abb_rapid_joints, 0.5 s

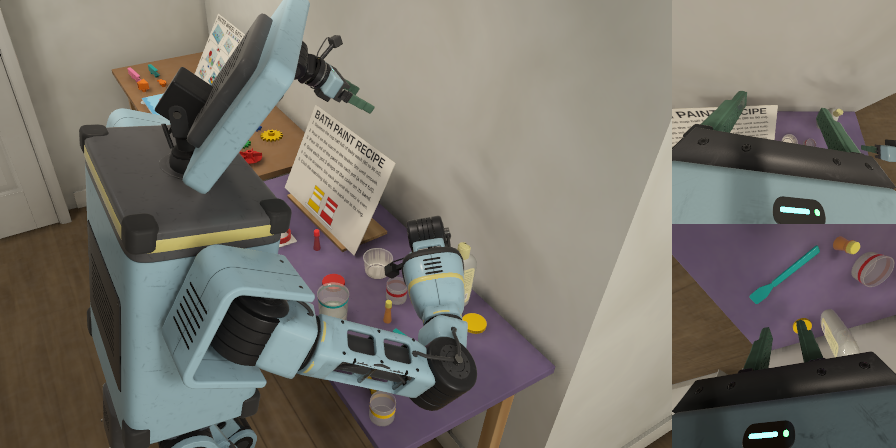R joints 70 26 -66 98 50 -96 68, 501 -115 187, 24 -1 -97, 12 99 2, 35. L joints 76 57 -35 115 59 -80 -148, 552 309 487, 80 -16 -58, -20 -98 0, 98. Torso joints 500. Base. Camera -165 -832 1127, 39 69 -61, 87 -49 0
T_ROB_R: MoveAbsJ [70.2,25.6,-65.6,98.1,50.1,-96.3,68.5], vmax, fine, tool0;
T_ROB_R: g_MoveTo 35.0;
T_ROB_L: MoveAbsJ [76.4,56.8,-35.0,115.0,58.6,-80.3,-148.1], vmax, fine, tool0;
T_ROB_L: g_MoveTo 98.3;
Set_torso [499.6];
Set_base [0.0,0.0,0.0];

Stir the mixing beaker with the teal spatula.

T_ROB_R: MoveAbsJ [62.7,15.7,-60.8,86.3,46.1,-97.9,102.5], vmax, fine, tool0;
T_ROB_L: MoveAbsJ [76.1,56.8,-35.0,115.0,58.5,-80.2,-148.0], vmax, fine, tool0;
Set_base [-0.1,0.2,0.0];
